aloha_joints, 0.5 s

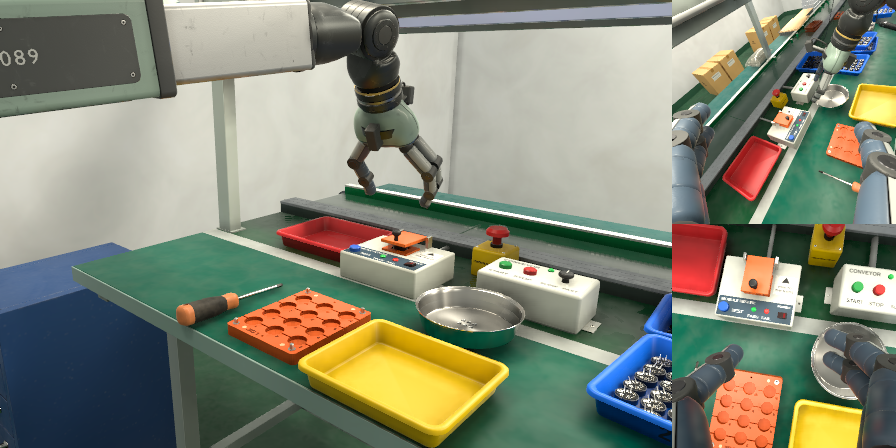R joints 12 95 138 12 -70 64, 706 -265 193, 46 10 -88, 20 -98 0, 74, tips 0 -47 146, 12 44 147, -12 44 147. L joints 2 108 30 53 -68 12, 614 8 391, 55 -72 -42, -83 -45 -33, 126, tips 0 75 145, 12 -74 147, -12 -74 147. Torso joints 597. Camera 45 -719 371, 72 63 -28, 66 -75 1
[0.033, 1.877, 0.030, 0.928, -1.183, 0.207, 1.00, 0.000, 0.075, 0.145, 0.012, -0.074, 0.147, -0.012, -0.074, 0.147, 0.214, 1.664, 0.138, 0.205, -1.216, 1.124, 0.59, 0.000, -0.047, 0.146, 0.012, 0.044, 0.147, -0.012, 0.044, 0.147, 0.597]

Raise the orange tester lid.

[0.033, 1.877, 0.030, 0.929, -1.183, 0.206, 1.00, 0.000, 0.075, 0.145, 0.012, -0.074, 0.147, -0.012, -0.074, 0.147, 0.087, 1.573, 0.216, 0.049, -1.165, 1.144, 0.59, 0.000, -0.047, 0.146, 0.012, 0.045, 0.147, -0.012, 0.045, 0.147, 0.597]
